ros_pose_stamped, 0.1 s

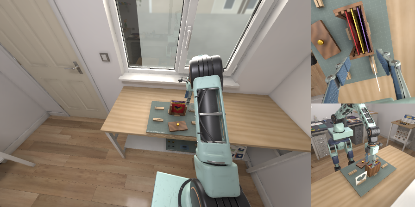R 654 20 183, 0 0 -100, 100 9 0, 70. Base. Camera -1 150 767, 69 14 -71, 19 -98 0
pose: {position: {x: 0.6539, y: 0.0195, z: 0.1835}, orientation: {x: 0.674, y: 0.739, z: -0.001, w: 0.001}}
gripper: {position: 0.0703}
base: {forward: 0.0000, left: 0.0000, turn_left: 0.000}

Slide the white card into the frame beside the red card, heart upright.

pose: {position: {x: 0.6677, y: -0.0298, z: 0.1825}, orientation: {x: 0.674, y: 0.739, z: -0.001, w: 0.001}}
base: {forward: -0.0002, left: -0.0002, turn_left: 0.000}
